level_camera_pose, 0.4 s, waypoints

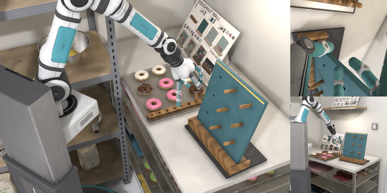R 178 948 1151, 50 86 9, 81 -43 -40, 38, tips 0 -27 147, 113 -37 129, 16 21 147, -16 22 146, -113 -37 129. Base. Camera 1146, -2 66 75, 100 3 0
R545737538550586509581457460038t500500500i500500500m500500500r500500500l500500500 B500500500

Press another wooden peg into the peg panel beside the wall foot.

R549747550522597500572484433038i499500501
